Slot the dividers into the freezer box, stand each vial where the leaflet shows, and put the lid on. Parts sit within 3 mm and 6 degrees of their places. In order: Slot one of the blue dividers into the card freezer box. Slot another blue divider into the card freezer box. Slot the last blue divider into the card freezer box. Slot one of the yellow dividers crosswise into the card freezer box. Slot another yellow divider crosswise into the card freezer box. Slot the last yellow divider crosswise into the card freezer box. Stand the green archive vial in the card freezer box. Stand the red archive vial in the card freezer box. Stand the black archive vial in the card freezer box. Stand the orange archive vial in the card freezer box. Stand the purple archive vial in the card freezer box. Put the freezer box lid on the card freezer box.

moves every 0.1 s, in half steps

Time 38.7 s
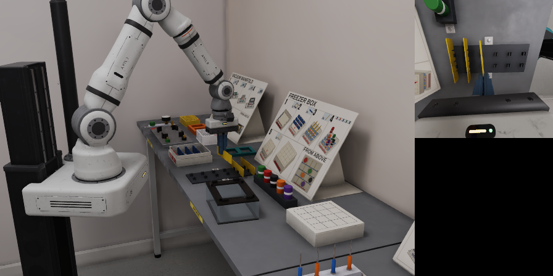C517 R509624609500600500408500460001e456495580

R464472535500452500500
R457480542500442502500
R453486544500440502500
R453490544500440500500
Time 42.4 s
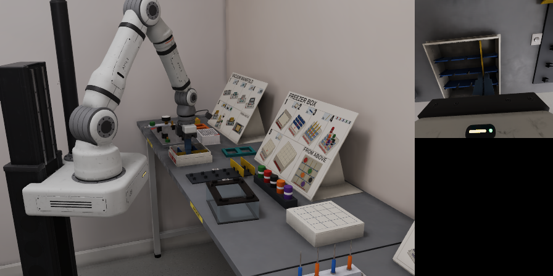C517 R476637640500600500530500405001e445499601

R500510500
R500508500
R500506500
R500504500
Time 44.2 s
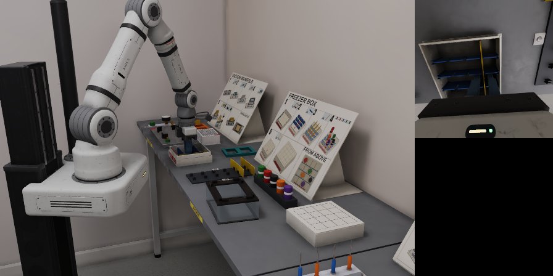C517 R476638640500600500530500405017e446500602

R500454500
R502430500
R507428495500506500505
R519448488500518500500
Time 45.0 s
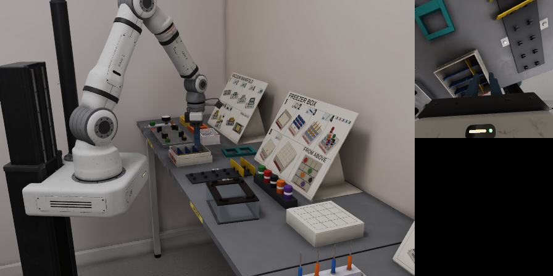C517 R488623632500600500491500400022e444493590

R563502460500564500500
R563502458500564498500
R563502458500564498500
R563502458500564500500
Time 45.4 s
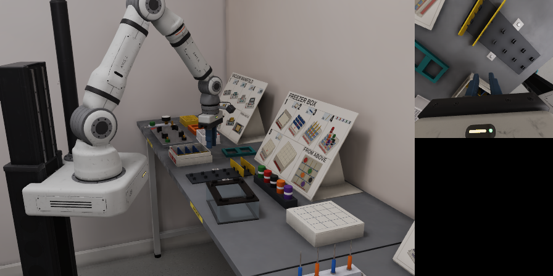C517 R501623623500600501447500415022e451495586

R563504458498564500500
R563504458498564498500
R561502458500562498500
R558502460500558500500
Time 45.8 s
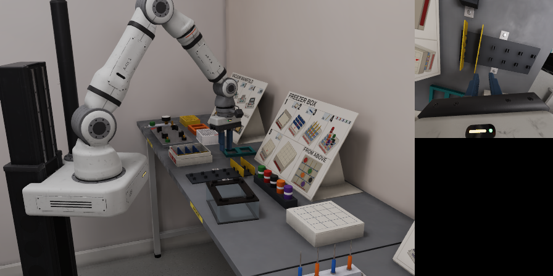C517 R514624614500600500415500447022e458497583

R550508465500550500500
R537516477498536498500
R520520485500522498500
R507516495
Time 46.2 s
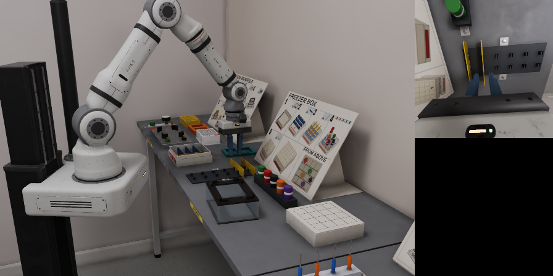C517 R521627610500600501405500469022e463500582

R502512498500502500500
hold
hold
hold
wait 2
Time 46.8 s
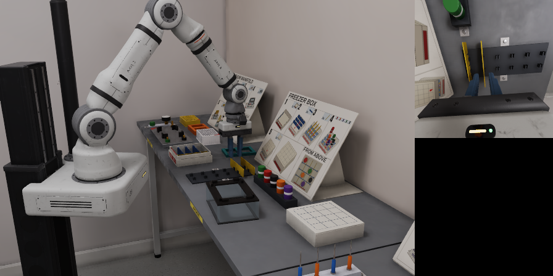C517 R521628610500600500405500469022e464501582

R500512500
R500526500500502500500
R500538500
R498542500
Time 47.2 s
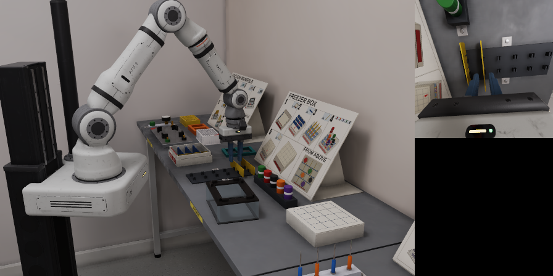C517 R521634610500600500405500469022e467503583

R498534500
R498520500
R500508500
hold
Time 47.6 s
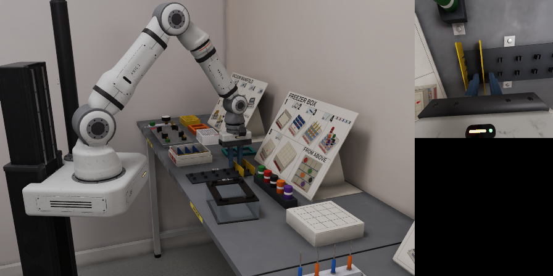C517 R521638610500600500405500469022e470506585

hold
R500498500500500500478
hold
hold
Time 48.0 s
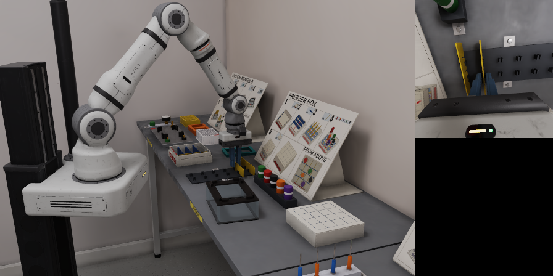C517 R521638610500600500405500469006e470506585

hold
hold
hold
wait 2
R500486500
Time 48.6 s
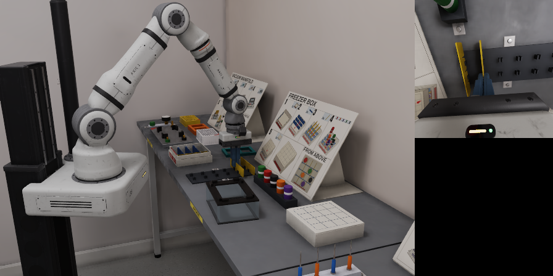C517 R521638610500600500405500469001e470506585

R500468500
R496444502500498500500
R491432505500492500500
R480438517500480500500
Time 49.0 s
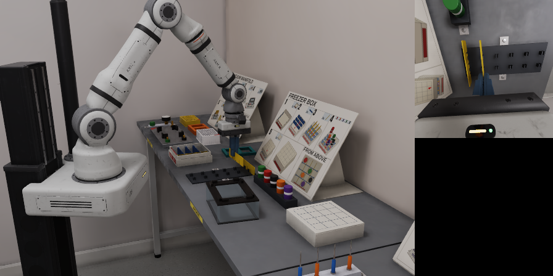C517 R520626611500600500406500466001e464501582

R465456529500466500500
R451472540500452500500
R442482548500444500500
R436486550500440500500
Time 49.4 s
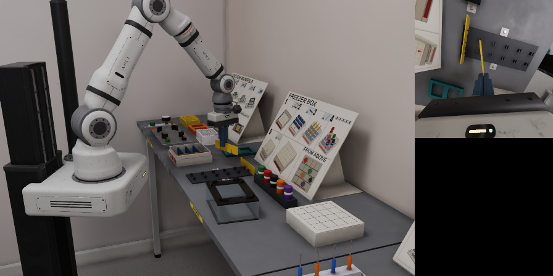C517 R511621618500600500420500439001e455496583

R436490550500438502500
R436494550500438502500
R436496552500438502500
R436500552500438500500
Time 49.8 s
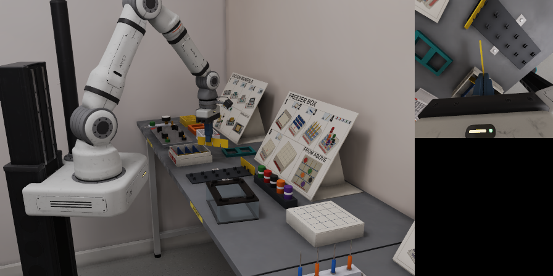C517 R496619630500600500460500408001e448494587

R436506550500438500500
R436510550502440502500
R438512550502440502500
R440514548500442502500
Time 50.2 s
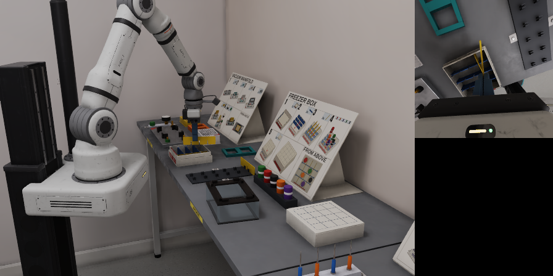C517 R482621641500600500503500400001e442494592

R445518543500446500500
R458522534500460500500
R472522522500474502500
R487518512500486502500
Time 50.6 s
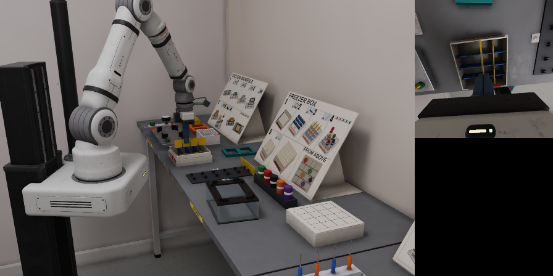C517 R474626647500600499529500404001e440496598

R495514505
R498508500
R500504500502500500500
hold
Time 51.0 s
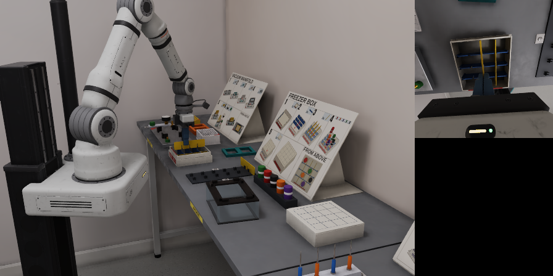C517 R474628647500600500531500405001e441496599

hold
hold
R500502500
R500506500
R500510500
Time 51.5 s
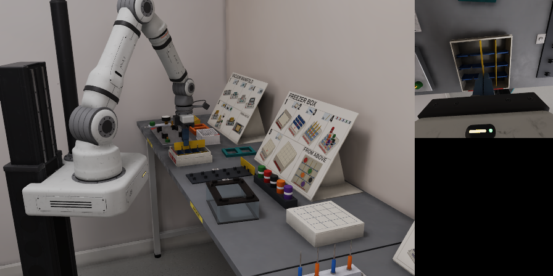C517 R474628648500600500531500405001e441497600

R500510500
R500510500
R500510500
R500512500
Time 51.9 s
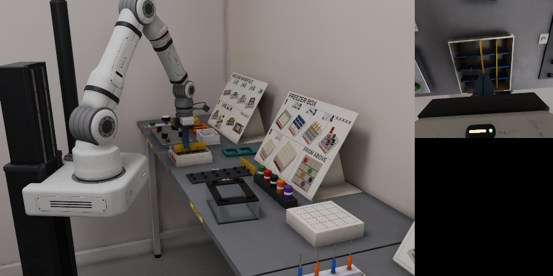C517 R474630648500600500531500405001e442498601

R500512500
R500510500
R500510500
R500510500
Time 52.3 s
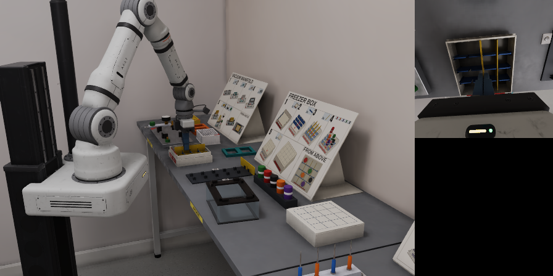C517 R474633648500600500531500405001e443499602

R500512500
R500510500
R500510500
R500510500
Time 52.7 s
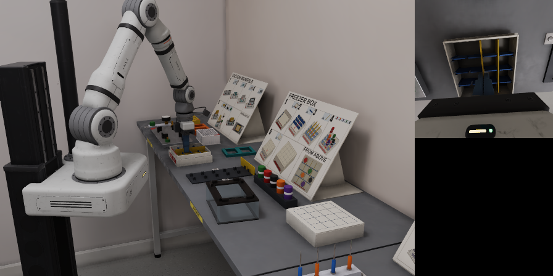C517 R474635648500600500531500405001e444500604

R500512498
R500512498
R500510500
R500508500
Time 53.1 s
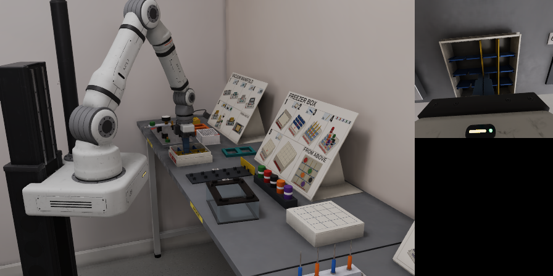C517 R474638648500600500531500405001e445501605

R500508500
hold
R500500500
hold
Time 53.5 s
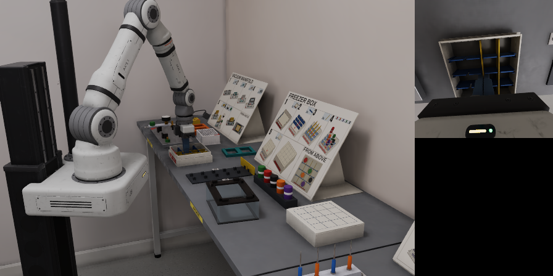C517 R474638648500600500531500405001e445502605

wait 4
R500500500500500500516
hold
hold
hold
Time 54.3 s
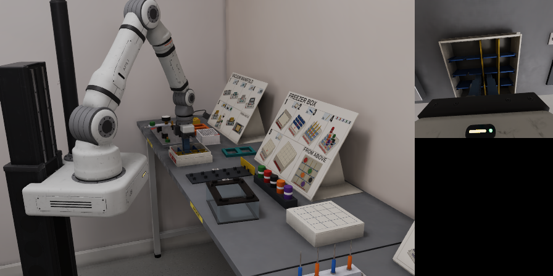C517 R474638648500600500531500405016e445502605

hold
hold
R500492500
R500478500
R500460500
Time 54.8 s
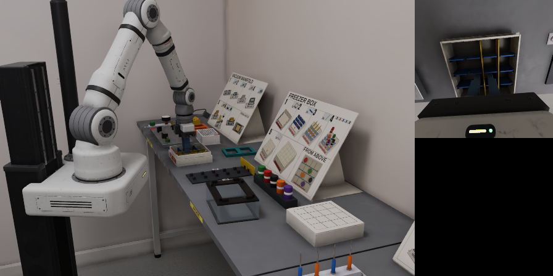C517 R474636648500600500531500405017e444501604

R500436498498502500500
R507428495500508500505
R521446487500518500500
R539472477500530500500
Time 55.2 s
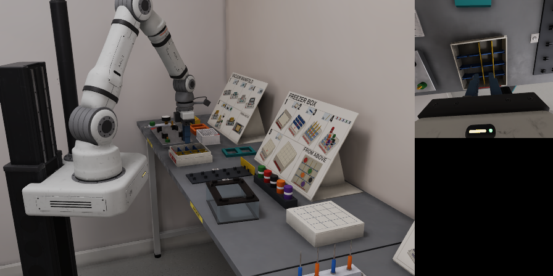C517 R476624646500600500525500403022e440495597

R558492466498544500500
R571500457500556500500
R579502452500562500500
R583502451500564500500
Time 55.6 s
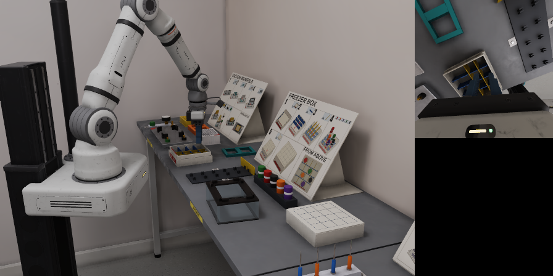C517 R490623638500600500487500401022e446495593

R583504451498564500500
R582504449498564498500
R580502450500564498500
R580502450500564498500
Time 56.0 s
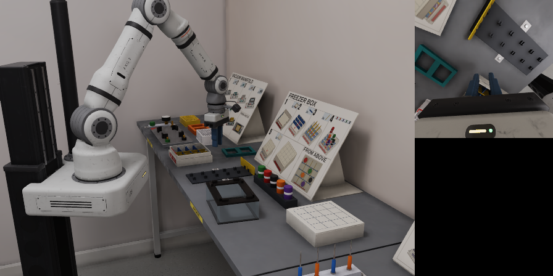C517 R507623628500600500444500417022e455498589

R583502451500564500500
R581504452500562500500
R575502454500560498500
R563506460498552498500
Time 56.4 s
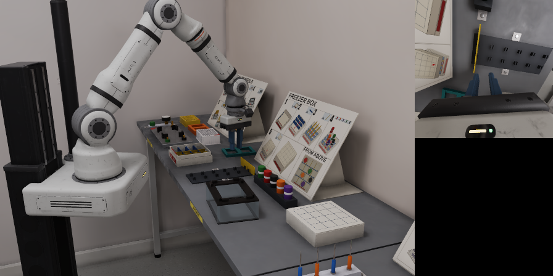C517 R524624617500600501413500451022e464502585

R547512472498538498500
R530520482500522500500
R513518492500510500500
R504514498
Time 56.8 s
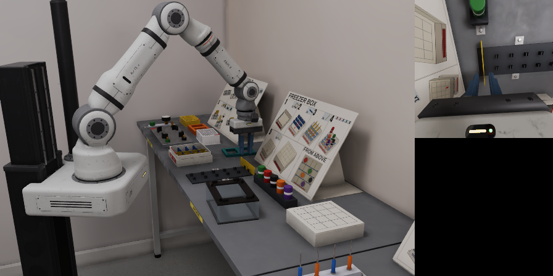C517 R531627613499600500405499469022e470506583

R500506500500500498500
hold
hold
hold
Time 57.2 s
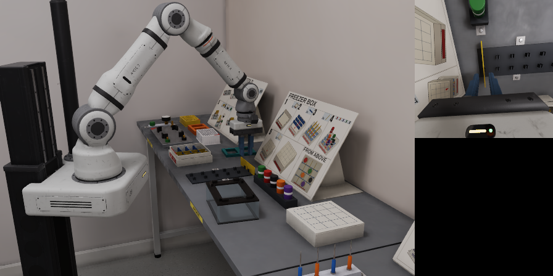C517 R531628613500600500405500469022e470506584

R498512502
R498526500500502500500
R498540500
R500544500
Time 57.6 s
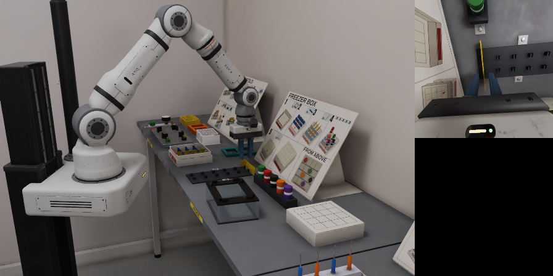C517 R531633613500600500405500469022e472508585

R500532500
R500518500
R500506500
hold
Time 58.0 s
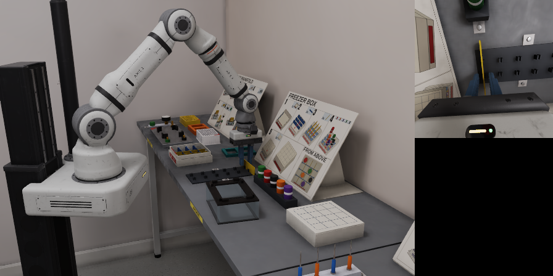C517 R531638613500600500405500469022e474511586

R500500500
R500500500500500500478
hold
hold
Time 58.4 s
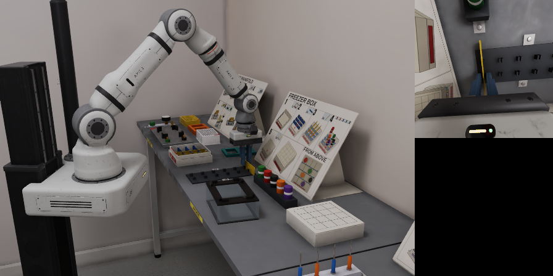C517 R531638613500600500405500469007e474511586

hold
hold
hold
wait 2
R498484498
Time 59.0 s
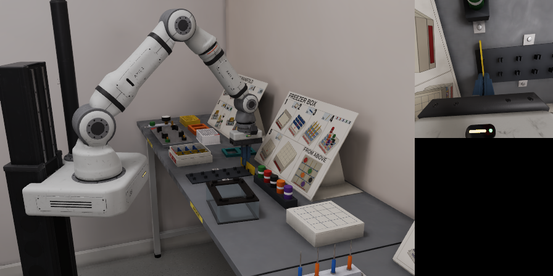C517 R531638613500600500405500469001e474511586

R498468500
R496444502500498500500
R491430507500494500500
R476436517500480500500
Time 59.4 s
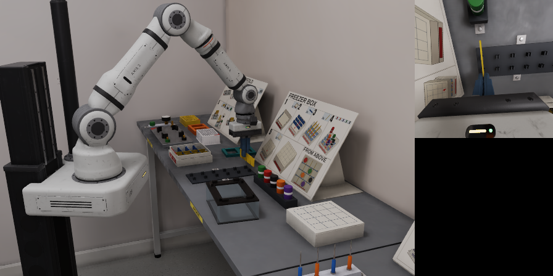C517 R531630613500600500405500468001e469505584

R455456530500466500500
R437474544500454500500
R426482554500444502500
R419486559500438502500
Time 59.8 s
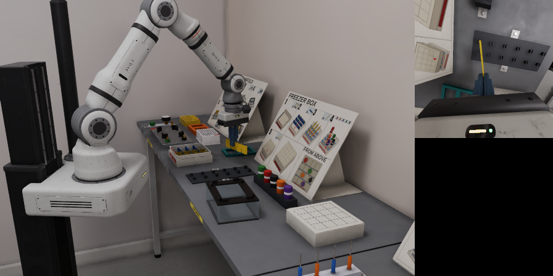C517 R518621622500600500420500440001e460499586

R419490559500438500500
R419494559500438500500
R417496559500438502500
R417502559500438502500
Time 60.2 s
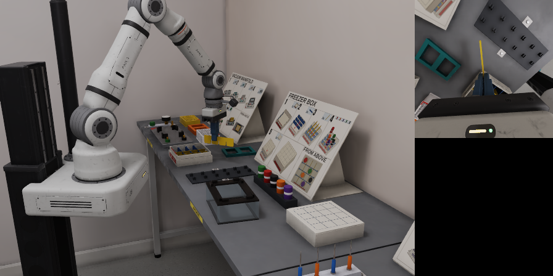C517 R501619634500600500455500411001e450496590

R419504559500438502500
R419508559500436502500
R421512558500438500500
R424516554502442500500
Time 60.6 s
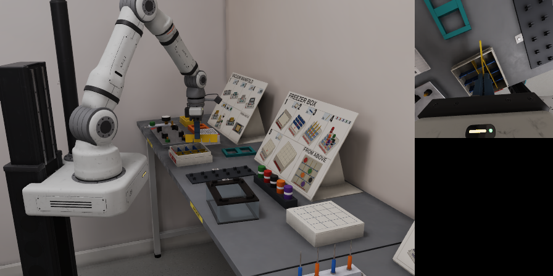C517 R484621647500600499499499400001e443496596

R431518547502448502500
R448520537500462502500
R465522525500474502500
R483520512500486500500
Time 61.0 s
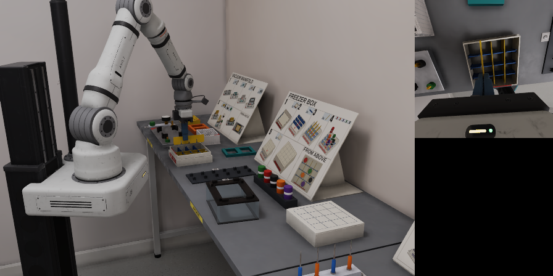C517 R472625655500600500528500404001e439497602

R495516505
hold
R500504500
hold
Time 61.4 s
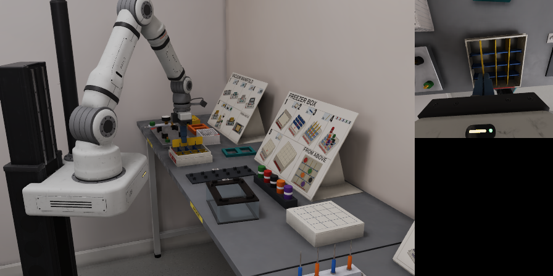C517 R471628656500600500530500405001e439498604

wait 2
R500500500
R500504498
R500510498
R500512498
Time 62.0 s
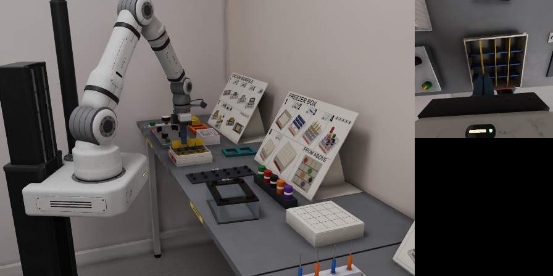C517 R471629655500600500530500405001e440499604

R500512500
R500510500
R500510500
R500510500
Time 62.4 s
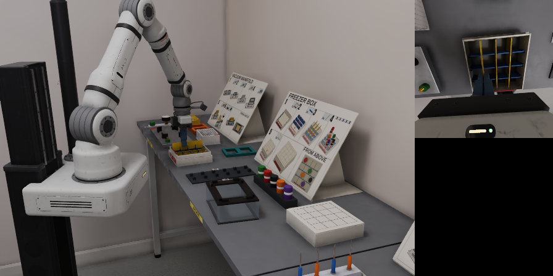C517 R471631655500600500530500405001e441500606

R500510500
R500510500
R500512500
R500512500
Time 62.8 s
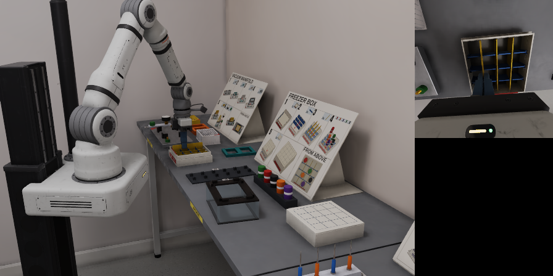C517 R471634655500600500530500405001e441501607

R500510500
R500510500
R500510500
R500510500
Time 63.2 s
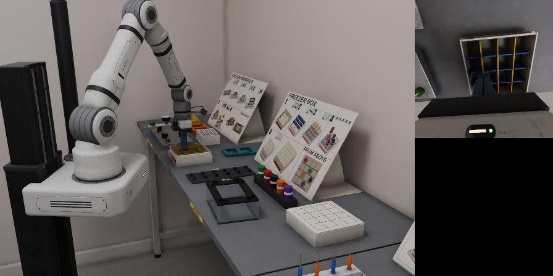C517 R471636655500600500530500405001e442502608

R500510500
R498512500
R500510500
R500508500
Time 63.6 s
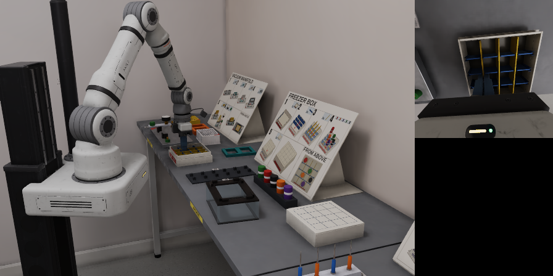C517 R471638655500600500530500405001e443504609

hold
hold
R500502500500500502516
hold
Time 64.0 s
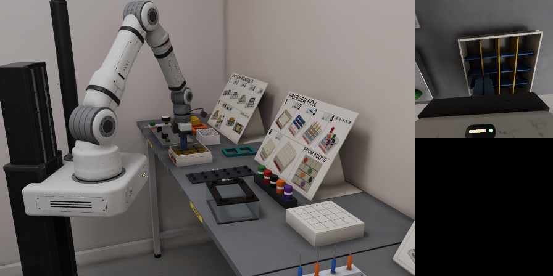C517 R471638655500600500530500405001e443504610

hold
hold
hold
hold
hold
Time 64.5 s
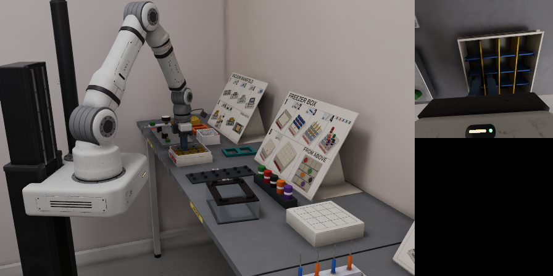C517 R471639655500600500530500405017e443504610

hold
R500498500
R500486500
R500468500
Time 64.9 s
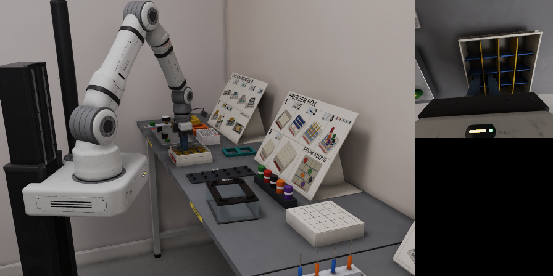C517 R471637655500600500530500405017e443503609

R500444498
R503428496500500500519
R516434482
R532454464
